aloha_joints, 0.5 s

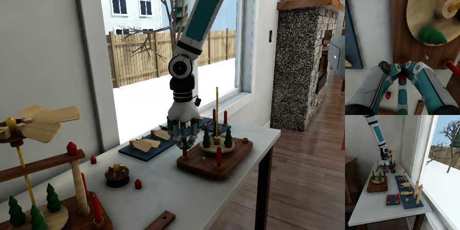R joints -19 53 101 0 26 -102, 551 167 83, 0 0 -100, -50 86 0, 9, tips 0 -11 146, 11 -4 147, 7 10 147, -8 10 146, -12 -4 147. Torso joints 774. Base. Camera 233 820 423, 46 -83 -31, -88 -46 -5
[-0.326, 0.925, 1.767, 0.004, 0.446, -1.776, 0.05, 0.000, -0.011, 0.146, 0.011, -0.004, 0.147, 0.007, 0.010, 0.147, -0.008, 0.010, 0.146, -0.012, -0.004, 0.147, 0.774, 0.000, 0.000, 0.000]

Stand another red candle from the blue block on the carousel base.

[-0.325, 0.933, 1.759, 0.003, 0.449, -1.775, 0.08, 0.000, -0.014, 0.147, 0.014, -0.004, 0.147, 0.009, 0.012, 0.147, -0.009, 0.013, 0.147, -0.014, -0.004, 0.147, 0.774, 0.000, 0.000, 0.000]
